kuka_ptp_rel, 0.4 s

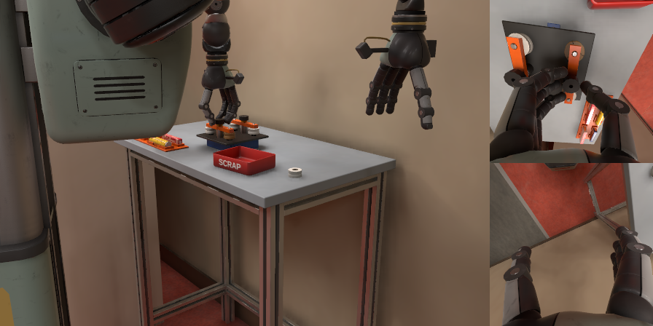R joints 118 -6 -117 72 -70 36 78, 563 61 183, 0 0 -100, 0 100 0, 126, tips 0 -75 145, 23 74 147, 0 74 147, -23 74 147. L joints 17 109 -35 107 -68 13 125, 340 590 90, 1 -1 -100, -92 -40 0, 30, tips 0 23 145, 23 -15 144, 0 -25 147, -23 -15 144. Torso joints 728. Base. Camera 24 -720 353, 27 92 -28, 96 -29 -1

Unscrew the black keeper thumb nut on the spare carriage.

R: PTP_REL {A1 -0.03, A2 0.01, A3 0.00, A4 0.03, A5 0.03, A6 -0.05, A7 0.03}
L: PTP_REL {A1 -4.88, A2 2.68, A3 1.44, A4 0.59, A5 4.24, A6 1.90, A7 -45.57}
L: GRIP(34.2)
L: SET_thumb({thumb_x 0.0, thumb_y -1.2, thumb_z 0.4})
L: SET_index({index_x 0.0, index_y -3.7, index_z 0.9})
L: SET_middle({middle_x 0.0, middle_y 2.7, middle_z 0.5})
L: SET_ring({ring_x 0.0, ring_y -3.7, ring_z 0.9})
